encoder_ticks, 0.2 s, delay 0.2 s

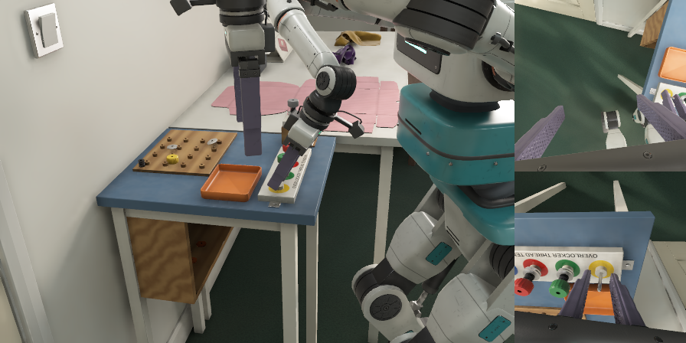R joints 100 11 -114 119 -111 88 142, 401 -76 39, 41 -24 -88, 50 87 0, 34. L joints 118 33 -98 87 -67 98 -126, 481 166 258, 0 0 -100, 0 -100 0, 128. Torso joints 280. Base. Camera 544 917 561, -9 -89 -45, -99 12 -4
3189,2168,746,3406,785,3044,3660,34,3386,2424,928,3038,1282,3163,612,128,280,0,0,2048

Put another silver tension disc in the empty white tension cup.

3254,2238,806,3435,863,3059,3582,34,3386,2423,928,3037,1282,3164,613,128,280,0,0,2048
